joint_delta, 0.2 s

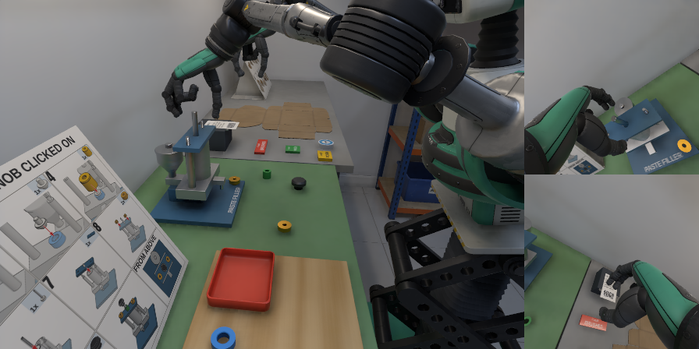R joints 123 51 -84 96 -102 85 -133, 590 -213 271, 0 0 -100, 100 -5 0, 42, tips 15 18 124, 24 75 125, 6 76 125, -10 40 66, -22 39 59. L joints 130 25 -103 82 80 -75 65, 638 66 231, 3 0 -100, -99 -12 -3, 67, tips 15 -5 124, 24 -88 125, 7 -88 125, -10 -40 66, -21 -39 59. Torso joints 180. Base. Camera 358 685 422, 19 -87 -46, -98 -22 2

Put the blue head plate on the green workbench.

R501501501501501501500499t500500500i500500500m500500500r500501500l500501499 L478501483514474528523501t500500500i500500500m500500500r500500499l500500500 B500500500
